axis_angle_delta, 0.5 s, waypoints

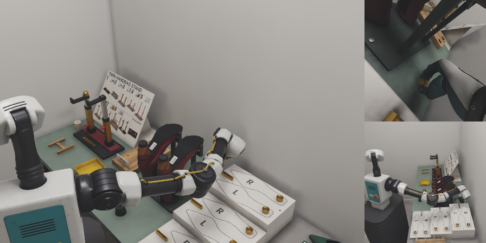R 399 -687 31, 11 -14 -98, 77 64 0, 19, tips 16 30 124, 24 64 125, 6 64 125, -10 40 61, -21 40 55. Base. Camera -762 -154 1076, 81 -27 -52, -32 -95 0

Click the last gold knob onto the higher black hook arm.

position: 3.1 0.3 10.2; rotation: -0.96 0.10 0.27 9.0; gripper: 0.4; thumb: 0.2 2.4 -0.9; index: -0.2 -1.3 -0.4; middle: 0.1 -1.2 -0.5; ring: 0.0 0.1 -0.4; little: 0.0 0.0 -0.3
base: 0.0 0.0 0.0
